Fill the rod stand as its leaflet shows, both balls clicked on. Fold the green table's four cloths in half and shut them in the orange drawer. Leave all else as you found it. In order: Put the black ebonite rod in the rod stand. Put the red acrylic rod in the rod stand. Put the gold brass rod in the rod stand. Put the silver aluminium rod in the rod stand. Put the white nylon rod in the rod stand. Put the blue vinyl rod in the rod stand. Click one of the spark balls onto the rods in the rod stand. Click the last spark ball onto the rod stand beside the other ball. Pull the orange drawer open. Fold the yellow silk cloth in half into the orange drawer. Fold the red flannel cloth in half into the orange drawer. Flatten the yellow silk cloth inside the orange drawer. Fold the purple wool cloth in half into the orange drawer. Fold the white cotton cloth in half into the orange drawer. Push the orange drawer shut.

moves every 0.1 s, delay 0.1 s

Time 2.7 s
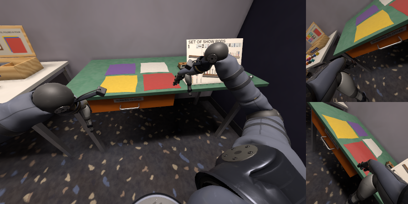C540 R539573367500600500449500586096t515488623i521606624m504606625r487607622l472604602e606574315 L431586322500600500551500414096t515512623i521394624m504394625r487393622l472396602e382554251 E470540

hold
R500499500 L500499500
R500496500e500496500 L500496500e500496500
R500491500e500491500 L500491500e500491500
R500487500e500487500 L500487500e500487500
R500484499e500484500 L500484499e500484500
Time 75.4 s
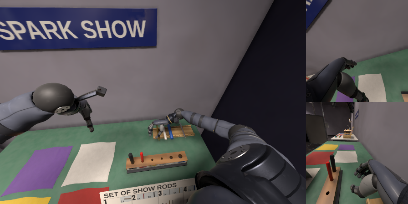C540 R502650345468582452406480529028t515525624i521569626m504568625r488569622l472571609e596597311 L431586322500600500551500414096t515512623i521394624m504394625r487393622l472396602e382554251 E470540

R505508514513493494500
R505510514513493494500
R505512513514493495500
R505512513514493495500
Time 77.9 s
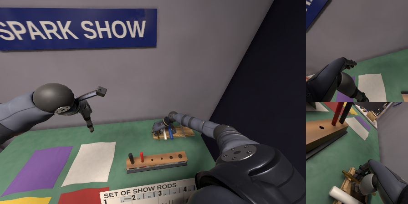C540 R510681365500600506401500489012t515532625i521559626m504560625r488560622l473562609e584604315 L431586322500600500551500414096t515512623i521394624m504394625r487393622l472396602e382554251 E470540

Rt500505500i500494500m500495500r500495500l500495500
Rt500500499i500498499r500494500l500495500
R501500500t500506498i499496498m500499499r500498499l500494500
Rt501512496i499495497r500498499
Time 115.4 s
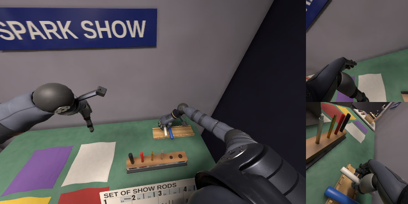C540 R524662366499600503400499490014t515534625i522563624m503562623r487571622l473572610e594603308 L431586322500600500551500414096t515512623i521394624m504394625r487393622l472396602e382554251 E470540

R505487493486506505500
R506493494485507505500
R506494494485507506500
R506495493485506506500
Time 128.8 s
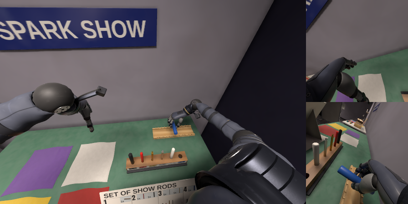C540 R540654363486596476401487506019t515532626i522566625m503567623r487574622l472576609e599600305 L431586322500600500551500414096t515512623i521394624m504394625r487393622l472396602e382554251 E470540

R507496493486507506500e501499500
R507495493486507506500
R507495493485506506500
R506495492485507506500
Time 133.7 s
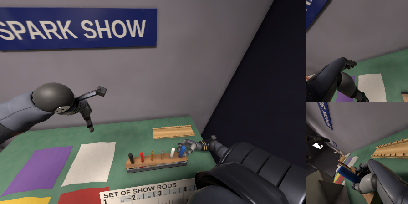C540 R546662321426504433433503574019t514532626i522566625m503567623r487574622l472576609e601615272 L431586322500600500551500414096t515512623i521394624m504394625r487393622l472396602e382554251 E470540

hold
hold
Rt500507498i500497499m500497499
Rt500501500i500499500m500499500
Rt500499500i500502500m500501500r500502500l500502500
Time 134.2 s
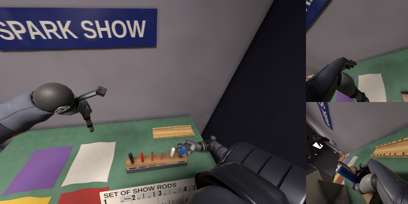C540 R546663321426504433433503574020t514531626i522566625m503567623r487574622l472576609e600616273 L431586322500600500551500414096t515512623i521394624m504394625r487393622l472396602e382554251 E470540

Rt500498500i500503500m500503500r500503500l500503500
Rt500497500i500504500m500504500r500505500l500505500
Rt501490499i500508500m500508500r500508500l501505500
Rt501488498i499509500m501510501r500507500l501505500
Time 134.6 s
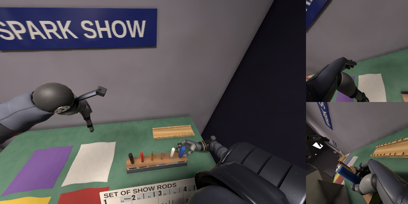C540 R546663321426504433433503574028t514528626i523570625m503571624r487578622l472580609e600616273 L431586322500600500551500414096t515512623i521394624m504394625r487393622l472396602e382554251 E470540

Ri499505500m501506501r500503500l500503500
Rt500496499i499500500m501500501r500498500l499499500
Rm500497500r501495500l499496500
Rm500497500r501493500l500495500
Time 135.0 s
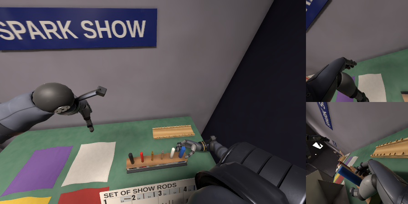C540 R546663321426504433433503574044t515518624i521576625m504577625r487582622l472582609e600616273 L431586322500600500551500414096t515512623i521394624m504394625r487393622l472396602e382554251 E470540

Rt500501500r500495500
hold
hold
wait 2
R508498507t500497500i500503500m500503500r500503500l500503500
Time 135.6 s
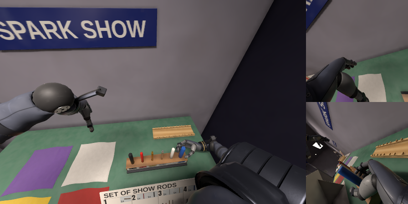C540 R546663321426504433433503574042t515518624i521575625m504575625r487576622l472578609e600616273 L431586322500600500551500414096t515512623i521394624m504394625r487393622l472396602e382554251 E470540

R517495514
R525492518503498499500
R527491516507496498500e506488521
R522492508511494497500
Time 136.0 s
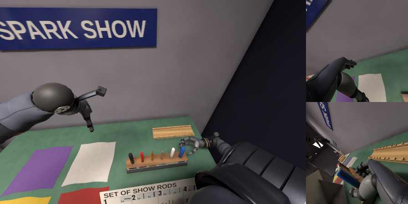C540 R554660327427507432432501573047t515516624i521578625m504578625r487579622l472581609e601615277 L431586322500600500551500414096t515512623i521394624m504394625r487393622l472396602e382554251 E470540

R514494498513492496500
R510495493514492496500
R510495492514492496500
R510496493514492496500
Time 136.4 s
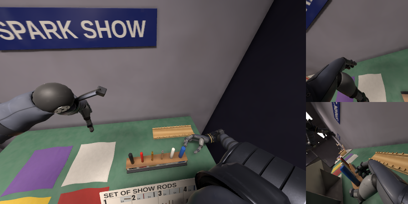C540 R561659326435525428424492565048t515515624i521578625m504578625r487579622l472581609e605610281 L431586322500600500551500414096t515512623i521394624m504394625r487393622l472396602e382554251 E470540

R510496494513492496500
R510496493513492496500
R510496493514492496500
R510496492514492496500
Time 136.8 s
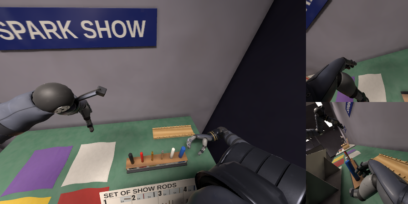C540 R566658323446543428417484553048t515515624i521578625m504578625r487579622l472581609e609605280 L431586322500600500551500414096t515512623i521394624m504394625r487393622l472396602e382554251 E470540

R510495493514492496500
R510496492513492496500
R510496492513492496500
R509497491513492496500
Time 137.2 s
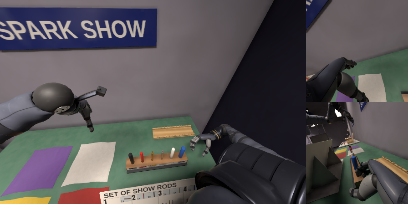C540 R570657320457560432410480539048t515515624i521578625m504578625r487579622l472581609e614600277 L431586322500600500551500414096t515512623i521394624m504394625r487393622l472396602e382554251 E470540

R508499491514492496500
R507502489514492496500
R505504487513492496500e508489486
R505505486513492496500
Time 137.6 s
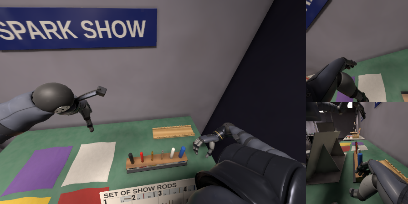C540 R574657316469576442405479524048t515515624i521578625m504578625r487579622l472581609e617596272 L431586322500600500551500414096t515512623i521394624m504394625r487393622l472396602e382554251 E470540

R505505486514492496500
R504506485514492496500
R504506485513492496500
R504507485513492496500
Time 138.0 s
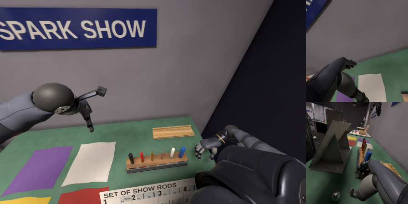C540 R577660311480588456402482508048t515515624i521578625m504578625r487579622l472581609e620592264 L431586322500600500551500414096t515512623i521394624m504394625r487393622l472396602e382554251 E470540

R505507486514492496500e499501475
R505507485514492496500e494507471
R504507485514492496500e491510469
R504507485513492496500e488512469
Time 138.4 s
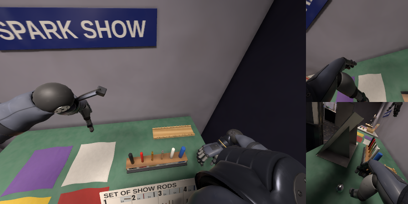C540 R579664305490596473401488493048t515515624i521578625m504578625r487579622l472581609e620593254 L431586322500600500551500414096t515512623i521394624m504394625r487393622l472396602e382554251 E470540

R504507485513492496500e486512468
R504506486513492496500e485511469
R504506487512493496500e484510472
R504505489509495497500e486508478
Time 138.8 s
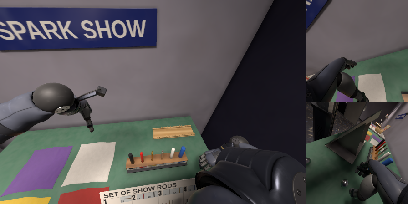C540 R581667300498600492402496480048t515515624i521578625m504578625r487579622l472581609e614597240 L431586322500600500551500414096t515512623i521394624m504394625r487393622l472396602e382554251 E470540

R503504492506496498500e489506484
hold
R500501499501499500500
hold
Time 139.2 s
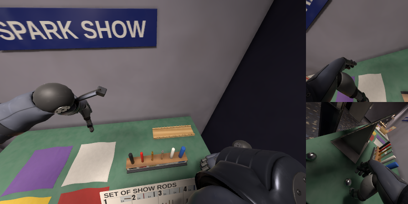C540 R582668298500600500403500475048t515515624i521578625m504578625r487579622l472581609e609600233 L431586322500600500551500414096t515512623i521394624m504394625r487393622l472396602e382554251 E470540

hold
R500505499
R500512498
R500517498
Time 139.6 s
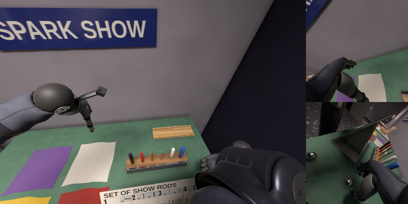C540 R582670297500600500403500475048t515515624i521578625m504578625r487579622l472581609e609600233 L431586322500600500551500414096t515512623i521394624m504394625r487393622l472396602e382554251 E470540

R500520499500501500500
R500521499
R500519498
R499515499
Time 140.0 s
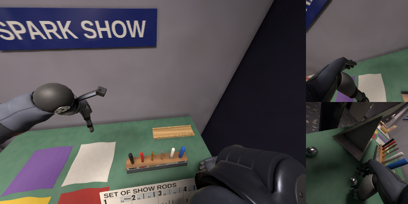C540 R582678297500600500403500476048t515515624i521578625m504578625r487579622l472581609e607603234 L431586322500600500551500414096t515512623i521394624m504394625r487393622l472396602e382554251 E470540

R500511499
hold
hold
hold
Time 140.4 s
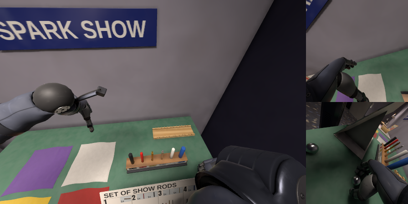C540 R582682296500600500403500476048t515515624i521578625m504578625r487579622l472581609e606605234 L431586322500600500551500414096t515512623i521394624m504394625r487393622l472396602e382554251 E470540

Rt502514501i500495501m500495502
Rt501512501i501495501
Rt501512500i501495501m499495501
Rt501515499i501495501m500493500
Rt502514498i500495500m500492499
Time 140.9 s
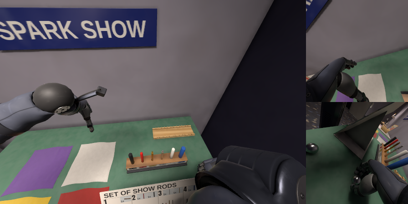C540 R582682296500600500403500476031t516527625i522573626m504573627r487579622l472581609e606605234 L431586322500600500551500414096t515512623i521394624m504394625r487393622l472396602e382554251 E470540

Rt502515497i500494500m500492499
Rt501520495m500491498
Rt500520494m500491497
Rm501490497
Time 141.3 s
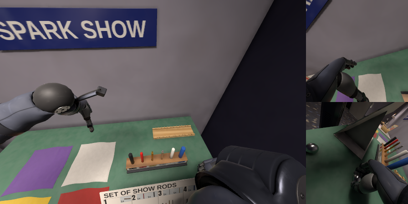C540 R582682296500600500403500476023t518534625i523572627m503570627r487579622l472581609e606605234 L431586322500600500551500414096t515512623i521394624m504394625r487393622l472396602e382554251 E470540

Ri499493499
Rt500517494
hold
R499498500
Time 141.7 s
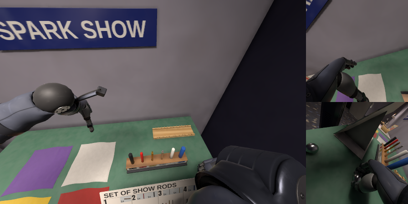C540 R582682296500600500403500476022t518535625i523573627m503571627r487579622l472581609e606605234 L431586322500600500551500414096t515512623i521394624m504394625r487393622l472396602e382554251 E470540

R499489501
R500478501
R500467502
R499460504499500501500e503494496
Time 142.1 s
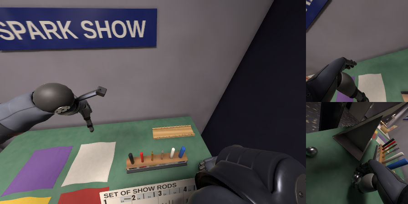C540 R582676297500600500403500476022t518535625i523573627m503571627r487579622l472581609e607603233 L431586322500600500551500414096t515512623i521394624m504394625r487393622l472396602e382554251 E470540

R498458507495502501500e500503504
R496460510490504501500e505503515
R494466513486504502500e512499527
R493472515483505502500e516493535
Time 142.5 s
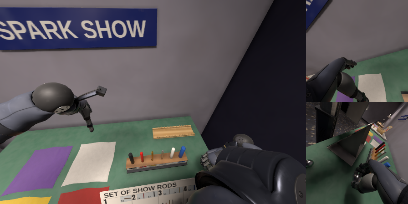C540 R581658300499600490402497479022t518535625i523573627m503571627r487579622l472581609e609602235 L431585323500600500551500414096t515512623i521394624m504394625r487393622l472396602e382554251 E470540

R493476516482506502500e515493537
R493477515482506502500e511495535
R492476514482506503500
R492476514483506502500e502502531
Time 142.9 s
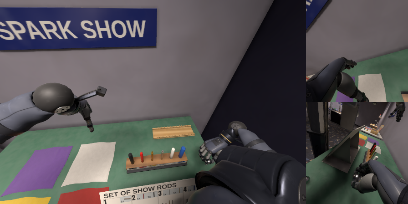C540 R578648305494594465401490489022t518535625i523573627m503571627r487579622l472581609e615600250 L431586322500600500551500414096t515512623i521394624m504394625r487393622l472396602e382554251 E470540

R493477514483506502500e500503529
R493477514483505502500
R492477514482505502500
R490479513482506502500
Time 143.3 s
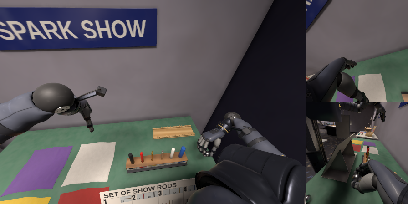C540 R574637310488581443401485501022t518535625i523573627m503571627r487579622l472581609e616600262 L431586322500600500551500414096t515512623i521394624m504394625r487393622l472396602e382554251 E470540

R486482511483506502500
R480486508483506503500
R475489506483506503500
R473491506483506502500
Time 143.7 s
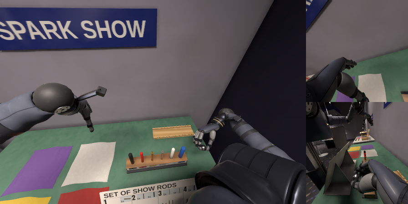C540 R567629314479563426402484513022t518535625i523573627m503571627r487579622l472581609e615599272 L431586322500600500551500414096t515512623i521394624m504394625r487393622l472396602e382554251 E470540

R472492505483506502500
R472492505483506502500
R472492505483506502500
R472492504483507503500
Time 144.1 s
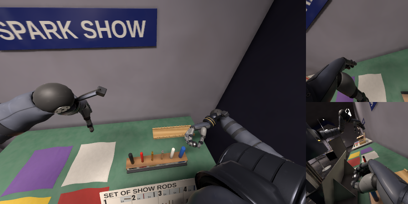C540 R555625316472542414404486525022t518535625i523573627m503571627r487579622l472581609e613601277 L431586322500600500551500414096t515512623i521394624m504394625r487393622l472396602e382554251 E470540

R471492503483507503500
R471492503483506502500
R472492504483506502500
R473492504483506502500e493508501
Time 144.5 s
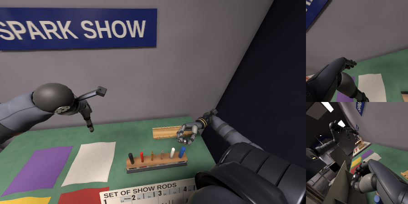C540 R542620317463518409407491536022t518535625i523573627m503571627r487579622l472581609e609605280 L431586322500600500551500414096t515512623i521394624m504394625r487393622l472396602e382554251 E470540

R474493503483506502500e494507500
R476493503485506502500
R481494502488505502500
R486496501491503501500
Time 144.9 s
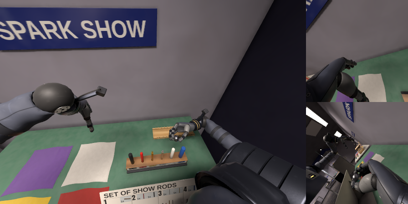C540 R531616319455495411411498545022t518535625i523573627m503571627r487579622l472581609e606609280 L431586322500600500551500414096t515512623i521394624m504394625r487393622l472396602e382554251 E470540

R492498500
R497499500499501500500
hold
hold
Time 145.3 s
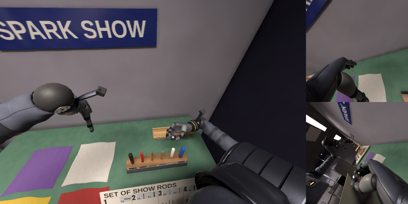C540 R528615319453490412412500547022t518535625i523573627m503571627r487579622l472581609e605610279 L431586322500600500551500414096t515512623i521394624m504394625r487393622l472396602e382554251 E470540

R498500500505499500500
R495501500510497499500
R493501499514495498500
R492501499517494498500
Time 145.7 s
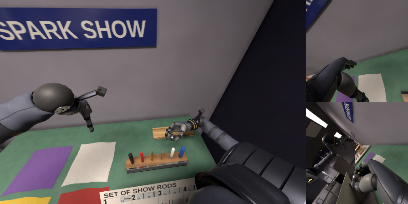C540 R527616319456499410410497544022t518535625i523573627m503571627r487579622l472581609e604610281 L431586322500600500551500414096t515512623i521394624m504394625r487393622l472396602e382554251 E470540

R491501499518494498500
R491501499519495498500
R491501498519495499500
R491501498518494499500
